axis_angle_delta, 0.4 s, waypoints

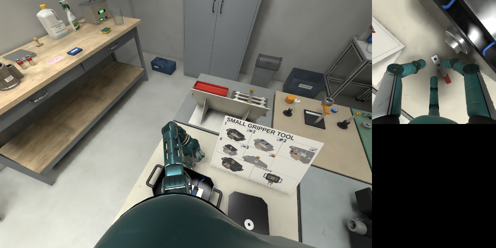R 454 -131 44, -17 -15 -97, 35 92 -20, 41, tips 0 -29 152, 25 14 152, -25 14 153. Base. Head -12 52. Camera 103 -16 824, 60 -13 -79, -21 -98 0

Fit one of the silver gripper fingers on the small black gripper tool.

position: -0.4 -0.1 -2.0; rotation: -0.19 0.98 -0.03 0.1; gripper: 4.2; thumb: 0.0 -0.1 0.0; index: 0.0 0.0 0.0; middle: 0.0 0.0 0.0
base: 0.0 0.0 0.0
head: -0.2 0.1
